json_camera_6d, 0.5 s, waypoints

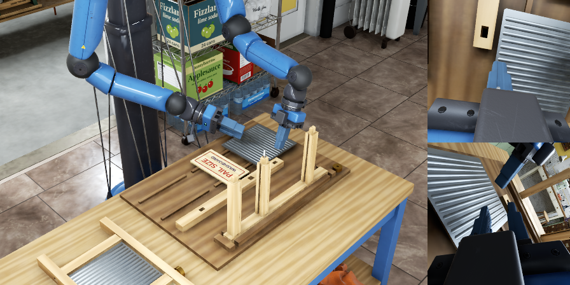R 82 -35 1780, 91 41 -11, 8 -42 -90, 29. L 208 6 1759, -24 91 33, -70 -40 59, 0. Base. Camera 1055, -1 -83 -56
{"right": {"position": [0.082, -0.035, 1.780], "rotation": [0.413, -0.811, 0.414, 0.079, -0.420, -0.904], "gripper": 0.029}, "left": {"position": [0.208, 0.006, 1.759], "rotation": [-0.672, 0.093, -0.734, -0.701, -0.399, 0.591], "gripper": 0.000}, "base": [0.000, 0.000, 0.000]}

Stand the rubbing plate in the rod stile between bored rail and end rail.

{"right": {"position": [0.038, -0.053, 1.823], "rotation": [0.181, -0.688, 0.703, 0.188, -0.677, -0.711], "gripper": 0.029}, "left": {"position": [0.208, 0.006, 1.759], "rotation": [-0.672, 0.093, -0.734, -0.701, -0.400, 0.591], "gripper": 0.000}, "base": [0.000, 0.000, 0.000]}
